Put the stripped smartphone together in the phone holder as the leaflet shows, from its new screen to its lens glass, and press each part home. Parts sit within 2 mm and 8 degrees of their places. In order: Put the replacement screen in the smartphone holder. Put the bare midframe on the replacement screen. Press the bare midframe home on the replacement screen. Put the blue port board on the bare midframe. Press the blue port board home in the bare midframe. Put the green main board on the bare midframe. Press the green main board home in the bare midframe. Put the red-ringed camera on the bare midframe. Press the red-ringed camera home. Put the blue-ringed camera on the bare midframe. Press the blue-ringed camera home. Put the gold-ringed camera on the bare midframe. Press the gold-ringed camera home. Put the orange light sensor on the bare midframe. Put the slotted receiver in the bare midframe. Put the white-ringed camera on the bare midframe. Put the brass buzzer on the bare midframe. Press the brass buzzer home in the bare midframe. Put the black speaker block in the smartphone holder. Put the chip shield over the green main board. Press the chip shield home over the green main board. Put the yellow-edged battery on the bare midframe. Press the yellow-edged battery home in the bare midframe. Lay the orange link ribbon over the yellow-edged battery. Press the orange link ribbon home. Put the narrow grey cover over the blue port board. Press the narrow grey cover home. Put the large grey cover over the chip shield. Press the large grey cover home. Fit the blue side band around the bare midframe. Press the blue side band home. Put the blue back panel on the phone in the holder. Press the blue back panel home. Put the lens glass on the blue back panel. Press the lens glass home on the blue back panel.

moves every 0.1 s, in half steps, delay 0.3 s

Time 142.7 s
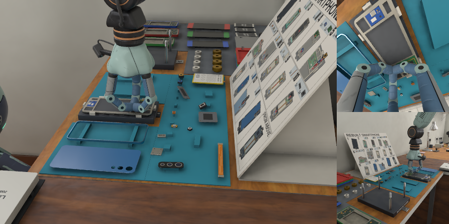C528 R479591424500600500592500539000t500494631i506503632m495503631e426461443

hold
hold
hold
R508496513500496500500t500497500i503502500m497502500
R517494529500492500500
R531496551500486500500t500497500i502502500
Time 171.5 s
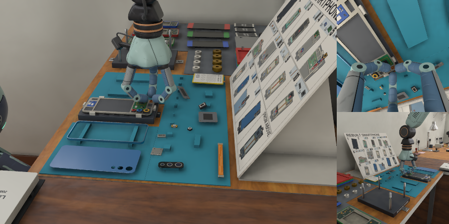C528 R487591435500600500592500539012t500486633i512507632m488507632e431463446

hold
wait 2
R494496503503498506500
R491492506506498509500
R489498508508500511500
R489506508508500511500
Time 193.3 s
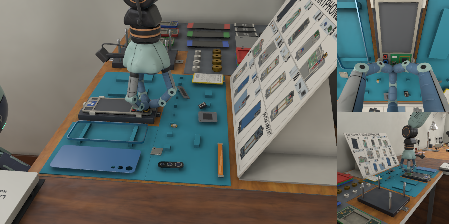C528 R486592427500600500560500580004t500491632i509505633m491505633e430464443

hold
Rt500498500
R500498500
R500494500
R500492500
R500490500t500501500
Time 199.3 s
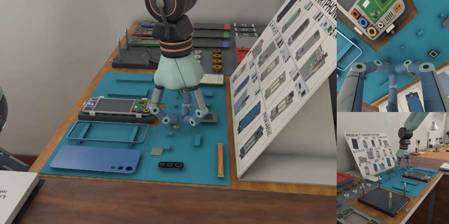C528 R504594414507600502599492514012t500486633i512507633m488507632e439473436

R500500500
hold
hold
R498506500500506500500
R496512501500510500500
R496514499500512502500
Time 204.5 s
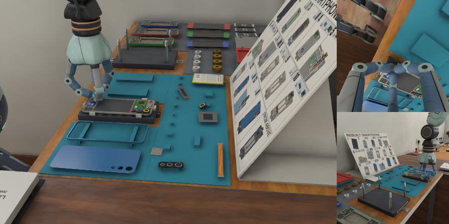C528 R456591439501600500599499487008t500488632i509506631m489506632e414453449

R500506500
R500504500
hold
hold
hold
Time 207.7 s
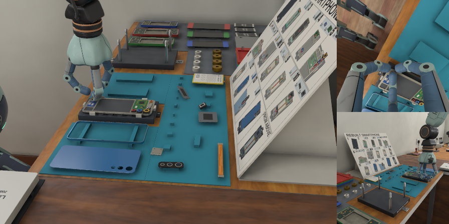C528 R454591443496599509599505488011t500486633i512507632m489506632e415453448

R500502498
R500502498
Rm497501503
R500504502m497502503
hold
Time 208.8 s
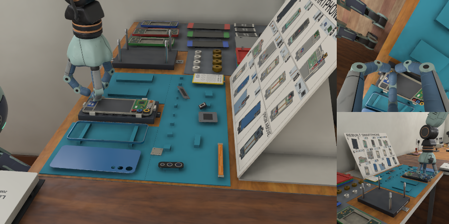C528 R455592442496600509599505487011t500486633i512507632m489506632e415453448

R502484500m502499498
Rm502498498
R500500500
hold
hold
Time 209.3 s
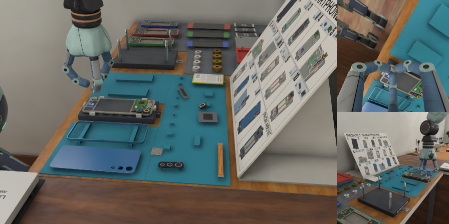C528 R455586442496599509599505488013t500486633i512507632m487508634e411451449

R500514500
R500528500
R500526500
R500514500
R500510500
R500512500
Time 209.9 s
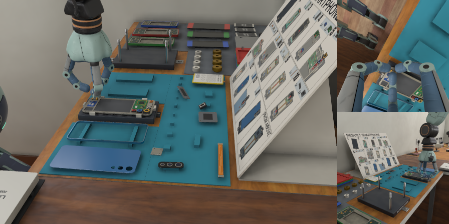C528 R455590442496599509599505487012t500486633i512507632m487507633e413452448

hold
R498504502
R498492502m498502503
R500480502m498502504
R500474500
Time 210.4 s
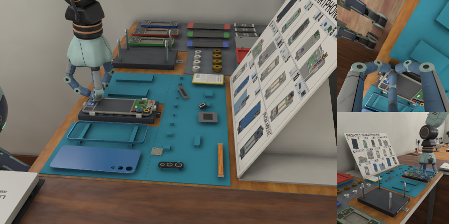C528 R455592442496600509599505487010t500486633i512507632m489505630e416454448

R500474500m500501500
R500482500m500500499
hold
hold
hold
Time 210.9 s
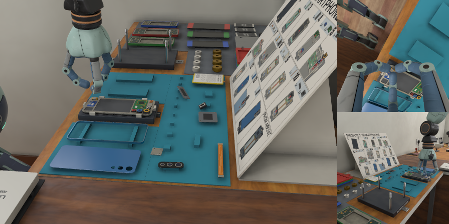C528 R455587443496600509599505488012t500486633i512507632m488508633e411451449

hold
R500516500500498500500
R500530500
R500524500
R502514500
R500512500
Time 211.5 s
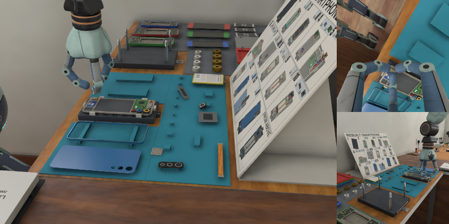C528 R454589443496599509599505488012t500486633i512507632m488507633e412452449

R500514500
R500510500
hold
R498492500m498502504
R498478500m497502504
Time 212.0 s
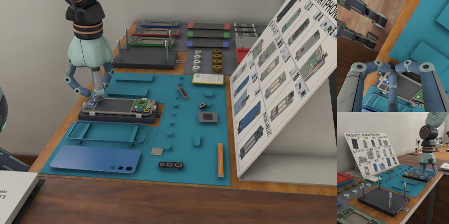C528 R455592442496600509599505488010t500486633i512507632m490506630e416454448

R500470500
R500472500
R500482500m500500499
R500494500
hold
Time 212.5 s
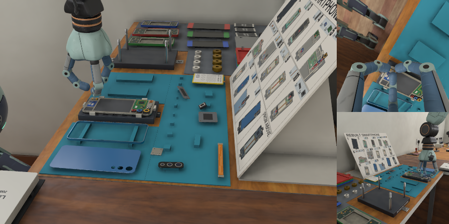C528 R455588442496600509599505488012t500486633i512507632m487508633e412452448

hold
hold
R516498499500496498500t500494500i505503500m495503500
R536494496498488498500
R562496493495480497500
R584502491493474497500
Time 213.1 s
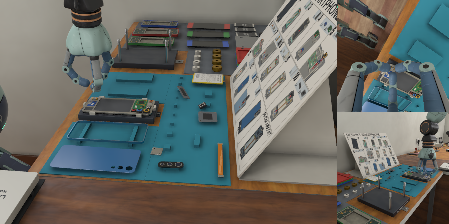C528 R455586442496600509599505489012t500486633i512507632m488507632e411451449

R598506489491470495500m499500500
R601508488489468496500i501500500
R601510488489466496500
R604512490489466496500
R603512488489466498500
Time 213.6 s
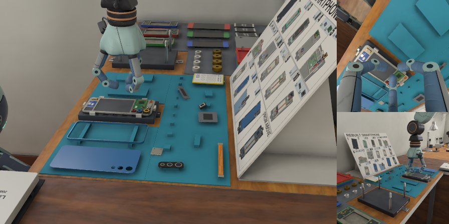C528 R476586440497600503599502511023t500480633i517510632m483510632e420456448

R601514488489466498500
R600516488489468498500
R592518490492472499500
R570518494494478499500
R544516496496484499500
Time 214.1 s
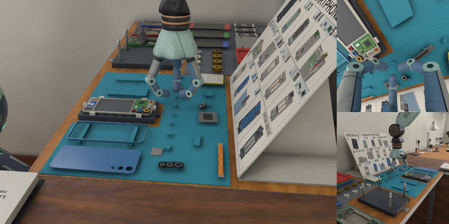C528 R504590436499600493591504542024t500480633i517510632m483510632e437469448

R522508498
R508502499498498498500
hold
hold
hold
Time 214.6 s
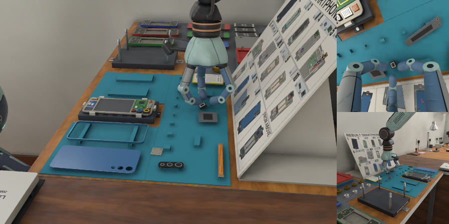C528 R517594435500599488583506555024t500480633i517510632m483510632e447480449

R498506498
R498512498
R500514500
R500512500
hold
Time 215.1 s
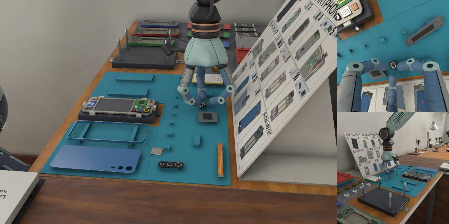C528 R517594434501599488583506555024t500480633i517510632m483510632e447480449

hold
R497500494
R494500489
R492500487
R492500489
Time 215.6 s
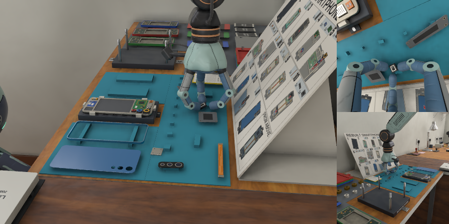C528 R517596434501599488583506555024t500480633i517510632m483510632e448481449

R495500495
R498500498
R500496500
R500492500
R500490500
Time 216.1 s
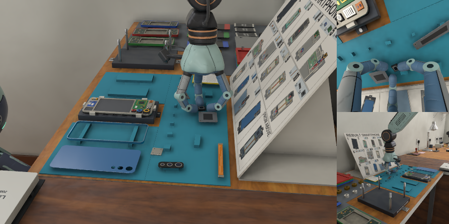C528 R515596432501599488583506555024t500480633i517510632m483510632e447480448

R500490500502498500500
R503492504514490500500
R503496508525484502500
R503498506519488503500
hold
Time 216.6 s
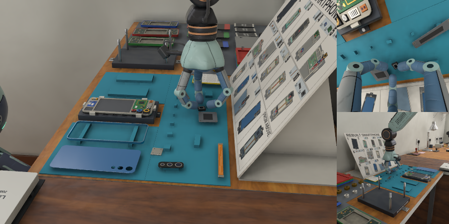C528 R515594432501599490583505556024t500480633i517510632m483510632e446479448

hold
hold
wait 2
R500500500500502500500t500501500i499500500
R498500498500506500500t500505497i494497496m506497496
Rt500501500i499500500m501500500
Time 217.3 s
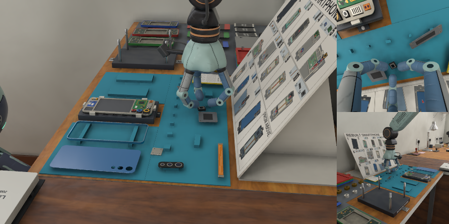C528 R516594433500600500579500562024t500480633i517510632m483510632e446479445

Rt500506496i492495495m508495495
Rt500499501i501501502m498501502
Rm499501502
hold
hold
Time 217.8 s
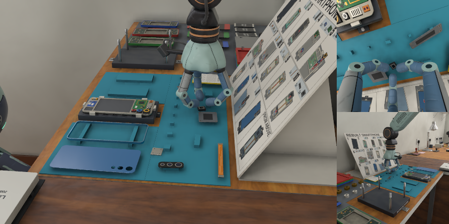C528 R515594433500600500580500560017t500483631i514508631m486508631e446479445

R500506500
R502512500
R502514502
R500512502
hold
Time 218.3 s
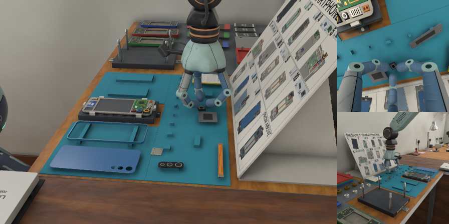C528 R516594433500600500580500560019t500482632i515509632m485509633e446479445

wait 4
Rt500501500i499499499m501499499
Rt500502499i497498498m503498498
Rt500501500i499499500m501499500
Rt500502499i498499499m502499499
hold
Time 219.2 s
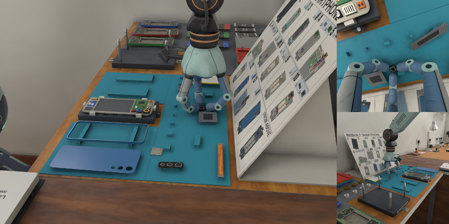C528 R516597433500600500580500560019t500482632i515509632m485509633e447481445

Rt500500501i500499500m501500500
Rt500501500i499499500m502499500
hold
R500498500i498499499
R500492498
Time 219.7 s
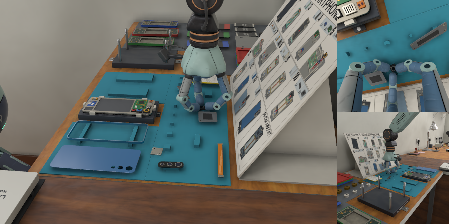C528 R516597433500600500580500560015t500484632i513508631m487508631e447481445

R500488498t500502499i497499499m502498499
R500486500
R500490500
R500496500
hold
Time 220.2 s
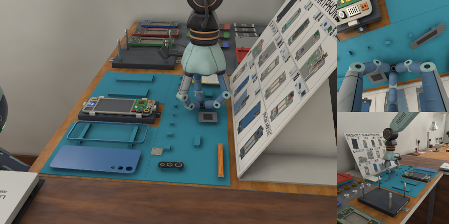C528 R516595433500600500580500560014t500484632i513507632m487507632e447480445

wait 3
R482494499500502500500
R459488495500504500500
R426484493500508500500
R401486489500512500500
R384488488500512500500
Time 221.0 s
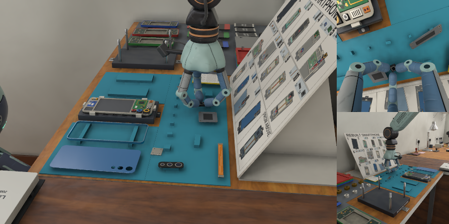C528 R514594433500600500580500559014t500484632i513508632m487507632e445478445

R378490487500512502500
R376494487500514502500t500501500i498498499m503499498
R376496487500514502500
R380498489500514502500
R392502489500512502500
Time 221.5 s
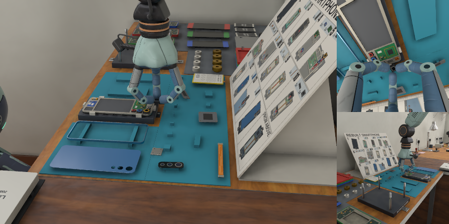C528 R488590430501600500586499551014t500484632i513508632m487507632e430463445

R417506490500508502500
R446508493498506502500
R475508496
R492506499500502502500
R500504500
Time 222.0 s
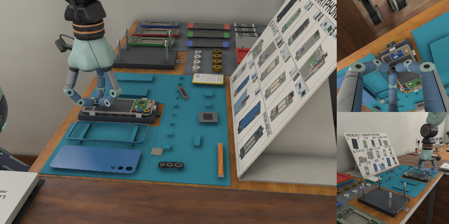C528 R458590427501600500591499541014t500484633i513507632m488507632e414453445

hold
R500502500
hold
hold
hold
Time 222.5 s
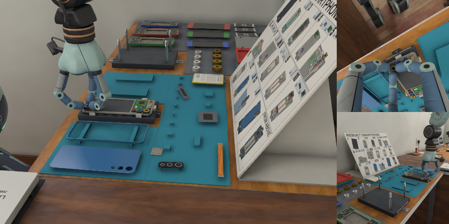C528 R454591427500600500592500539014t500484633i513507632m488507632e414453445

hold
R502500500500502500500
R502502500
R502504500500502500500
R502504500
R500504500i497498498m502499499
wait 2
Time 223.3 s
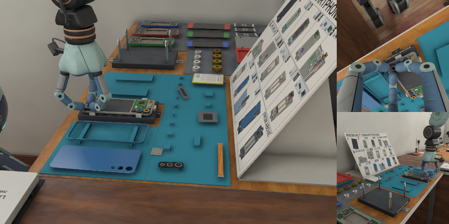C528 R455592427500600500592500538014t500484633i513507632m488507632e415453445

hold
hold
Ri499499499m501499499
Rt500499500i499500500m501500500
Rt500498500i502501500m498501500
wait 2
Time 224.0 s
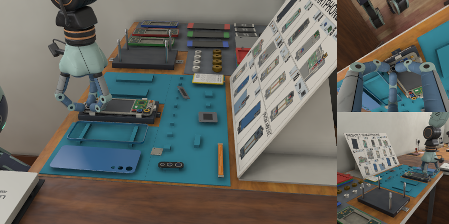C528 R455592427500600500593500538014t500484633i513507632m488507632e415454445

Ri501501500m498501500
R500498500
R500494500
R500490500
R500490500i500501500
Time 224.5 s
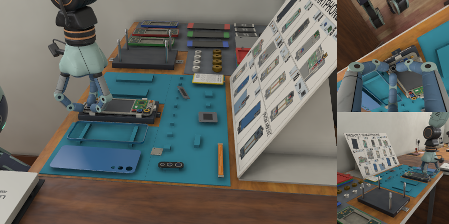C528 R455592427500600500593500538018t500482633i515508632m486509632e415454445

R500494500
hold
R500498500
Rt500501500
R500500500
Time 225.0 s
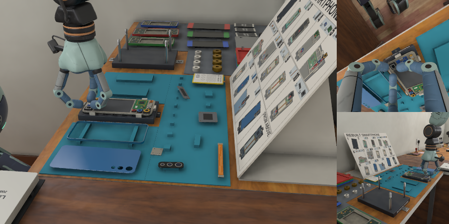C528 R455590427500600500593500538019t500482633i515509632m485509632e413453445

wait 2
R493496505503500504500
R486492513508500509500
R484498515508500511500
R486506515508500511500
R492510510
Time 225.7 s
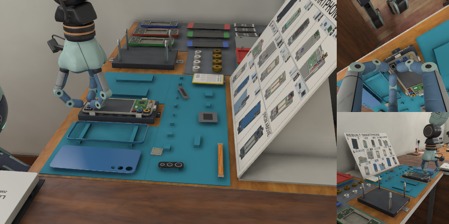C528 R454590427499600501593501538019t500483633i515509632m485509632e413453445

R496510503
R500510500
R500510500
hold
R500500500
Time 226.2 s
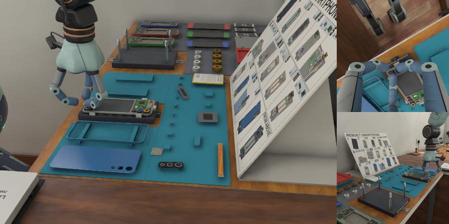C528 R451591430492600506592505538019t500483633i515509632m485509632e415454445

R500490500m499500502
R500480500
R498474500
R498474500
R500484498
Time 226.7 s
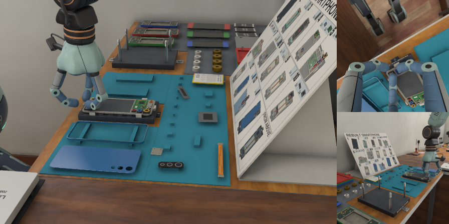C528 R451591430492600506592505538019t500483633i515509632m485509632e415454445

hold
hold
hold
hold
R515498491502496500500t500496499i504502500m497502499
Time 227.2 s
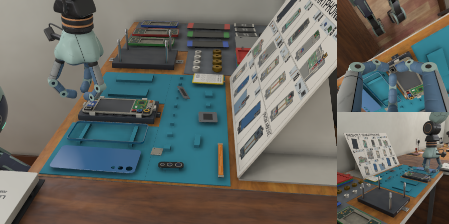C528 R451586430492600506592505538019t500483633i515509632m484509633e411451446

R531496478502490498500
R554498458501484494500t500496500m497502500
R571504443502478489500
R582510435502474489500
R587514432502474487500
R589516431502474487500
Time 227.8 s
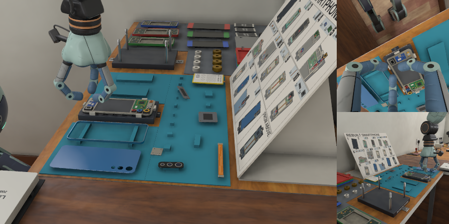C528 R457586425494600507590502544026t500479632i518511632m482510632e414453444

R585518432500474488500
R586520434500474486500
R579522439500476488500
R559522455498482490500
R538518471499488492500
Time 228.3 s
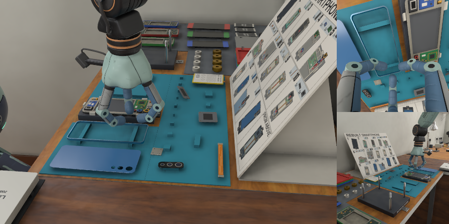C528 R481590407502600509576493565027t500478633i519511632m481511633e428464433

R520510486
R507504495500498498500
R500500500
hold
hold
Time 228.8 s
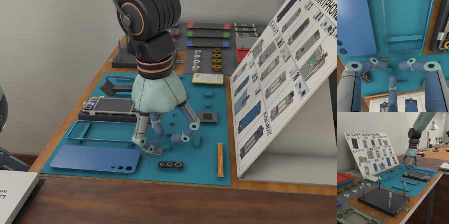C528 R495595396508599510565488575027t500478633i519511632m481511633e436474426

hold
R500504500
R500508500
R500510500
R500508500
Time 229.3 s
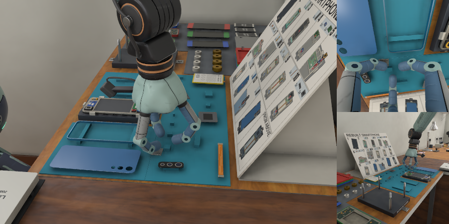C528 R495595396508599509564487576027t500478633i519511632m481511633e436474426

hold
hold
R500502498
R499502494
R499502492
R499502492
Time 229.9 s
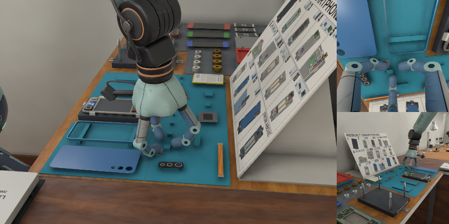C528 R495596396508599509564488576027t500479632i519511632m481511633e436475426

R501502492t500499501
R505502491
R507502493
R508502497t500499502
R508502499t500498502
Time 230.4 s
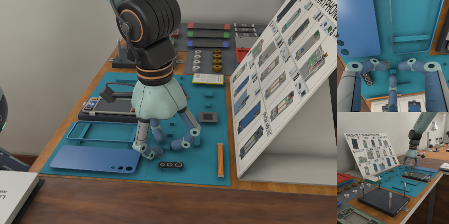C528 R495596394508599509564488576026t500479632i519511632m481511633e436475425

R508502499
hold
R502502500
R502498500
R502494500
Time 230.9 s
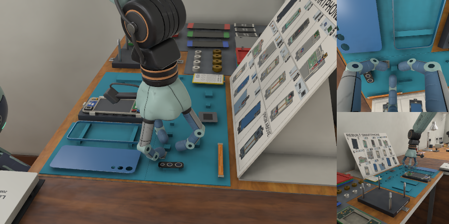C528 R497596393508599509564488576027t500479632i519511632m481511633e437476424

R500492500
R497490496498500500500t500500499
R485494484489500508500t500501499
R475498474482500515500
R482500481486500513500
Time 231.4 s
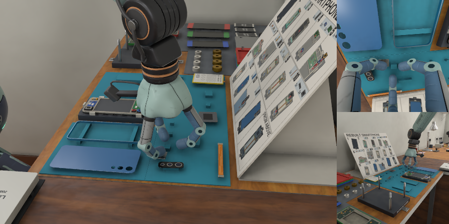C528 R497595393508599509564488576028t500477634i519511632m481511633e437476424

hold
hold
hold
hold
R500506500
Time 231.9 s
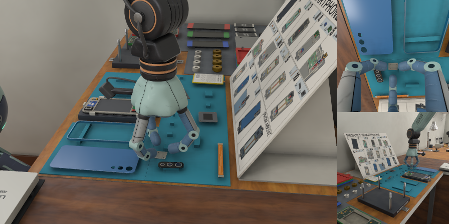C528 R493594389500600500565500576027t500478633i519511632m481511633e437475425

R500510500500502500500
R500514502
R500514502
hold
hold
hold
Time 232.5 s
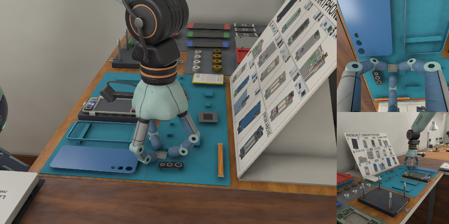C528 R493597389500600500566500576027t500478633i519511632m481511633e438476425

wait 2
Rt500505500i496497500m504497500
hold
Ri496498500m505497500
Rt500500499i498499499m502499499
Rt500501499i497499498m503499498
hold
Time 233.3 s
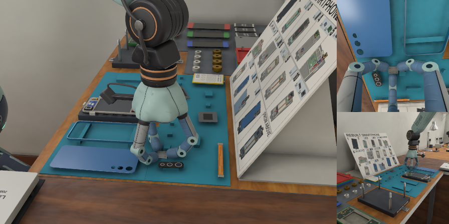C528 R493597389500600500565500576020t500482633i516509633m484509633e438477425

R500498500t500501499
R500492500
R500488500
R500486500
R500490500
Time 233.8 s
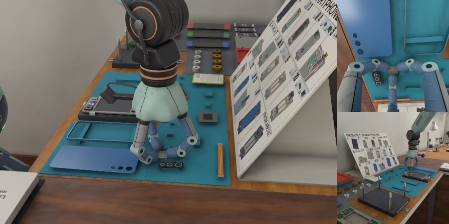C528 R493597389500600500565500576020t500482632i516509633m484508633e438477425

hold
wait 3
Ri498498498
hold
hold
R497492517
